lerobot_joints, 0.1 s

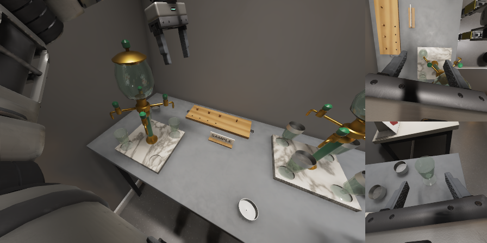R joints 64 83 -93 126 29 -106 132, 313 -507 128, 8 -81 -58, -99 -10 0, 78. L joints 122 42 -101 71 126 -102 -70, 486 225 399, -6 -29 -95, -97 23 -1, 80. Torso joints 481. Base. Head 25 43. Camera 115 35 509, 66 31 -68, 42 -91 0
{"right_j1.pos": 64.3, "right_j2.pos": 83.4, "right_j3.pos": -93.3, "right_j4.pos": 125.5, "right_j5.pos": 29.3, "right_j6.pos": -106.4, "right_j7.pos": 132.2, "right_grip.pos": 71, "left_j1.pos": 121.8, "left_j2.pos": 41.5, "left_j3.pos": -101.0, "left_j4.pos": 70.5, "left_j5.pos": 126.1, "left_j6.pos": -101.6, "left_j7.pos": -69.5, "left_grip.pos": 72, "t1.pos": 480.8, "forward.pos": 0.0, "left.pos": 0.0, "turn_left.pos": 0.0, "pan.pos": 25.0, "tilt.pos": 42.9}

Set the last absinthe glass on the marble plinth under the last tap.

{"right_j1.pos": 64.2, "right_j2.pos": 83.4, "right_j3.pos": -93.3, "right_j4.pos": 125.3, "right_j5.pos": 29.6, "right_j6.pos": -106.3, "right_j7.pos": 132.6, "right_grip.pos": 71, "left_j1.pos": 122.7, "left_j2.pos": 45.4, "left_j3.pos": -98.0, "left_j4.pos": 80.8, "left_j5.pos": 133.6, "left_j6.pos": -98.1, "left_j7.pos": -62.6, "left_grip.pos": 72, "t1.pos": 481.5, "forward.pos": 0.0, "left.pos": 0.0, "turn_left.pos": 0.0, "pan.pos": 24.9, "tilt.pos": 42.9}
